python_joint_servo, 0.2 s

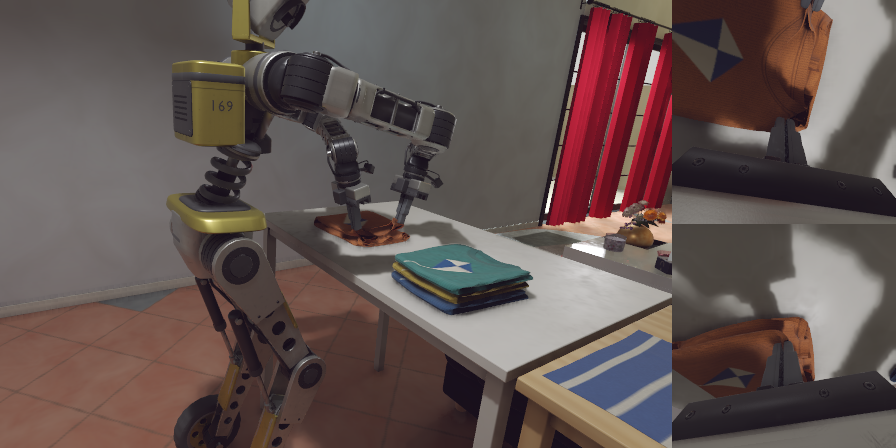R joints 75 16 -95 66 -87 86 -129, 465 -80 814, -28 1 -96, -4 -100 0, 2. L joints 76 -2 -108 106 -123 83 112, 307 -75 813, 27 -1 -96, -4 -100 0, 2. Torso joints 406. Base. Camera -388 -944 1130, 56 78 -28, 82 -57 6
right.servo_j([1.317, 0.283, -1.652, 1.145, -1.513, 1.508, -2.248])
right.gripper.move(0.002)
left.servo_j([1.332, -0.034, -1.887, 1.843, -2.153, 1.452, 1.958])
left.gripper.move(0.002)
torso.move(0.406)
base.move(0.000, 0.000, 0.000)

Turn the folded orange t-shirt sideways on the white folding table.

right.servo_j([1.326, 0.294, -1.648, 1.161, -1.509, 1.516, -2.243])
right.gripper.move(0.000)
left.servo_j([1.341, -0.038, -1.874, 1.848, -2.140, 1.464, 1.957])
left.gripper.move(0.000)
